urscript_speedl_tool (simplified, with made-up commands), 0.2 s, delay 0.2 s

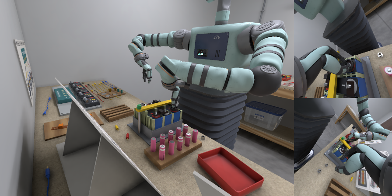R 3 191 818, 0 100 0, 57 0 -82, 14, tips 12 21 104, 13 58 105, 5 37 63. L 128 254 613, 0 100 0, -43 0 -90, 2, tips 13 -29 103, 14 -52 104, 5 -37 61. Base. Camera 378, 1 34 94, 100 -2 0

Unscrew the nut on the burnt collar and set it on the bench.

right: speedl(in_tool([0.002, 0.002, -0.001, 0.00, 0.00, 0.00]), a=5)
right: rq_move(210)
right: set_thumb([0.000, 0.000, 0.000])
right: set_index([0.000, 0.000, 0.000])
right: set_middle([0.000, 0.000, 0.000])
left: speedl(in_tool([0.002, 0.000, 0.000, 0.00, 0.00, -0.99]), a=5)
left: rq_move(255)
left: set_thumb([0.000, 0.000, 0.000])
left: set_index([0.000, 0.000, 0.000])
left: set_middle([0.001, 0.000, -0.008])
set_base([0.000, 0.000, 0.00])
